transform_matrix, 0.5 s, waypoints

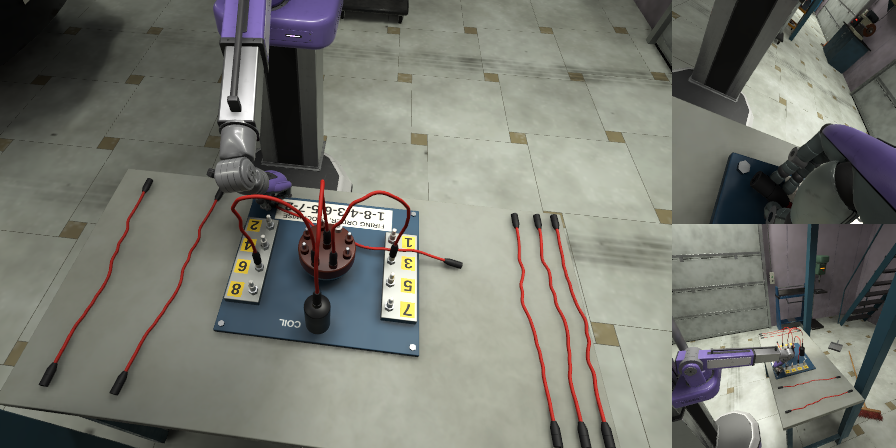R 573 117 15, 6 0 -100, -92 39 -5, 16, tips 15 32 122, 24 63 123, 6 63 122, -8 31 78, -18 33 70. Base. Camera 1181 342 823, -57 -5 -82, -12 99 2
matrix: -0.391 -0.919 0.056 0.573 -0.920 0.391 -0.003 0.117 -0.019 -0.052 -0.998 0.015; gripper: 0.016; thumb: 0.015 0.032 0.122; index: 0.024 0.063 0.123; middle: 0.006 0.063 0.122; ring: -0.008 0.031 0.078; little: -0.018 0.033 0.070
base: 0.000 0.000 0.000

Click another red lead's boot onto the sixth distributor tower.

matrix: -0.389 -0.919 0.059 0.573 -0.921 0.390 -0.005 0.117 -0.019 -0.057 -0.998 0.013; gripper: 0.010; thumb: 0.015 0.039 0.120; index: 0.023 0.059 0.122; middle: 0.006 0.056 0.121; ring: -0.008 0.032 0.077
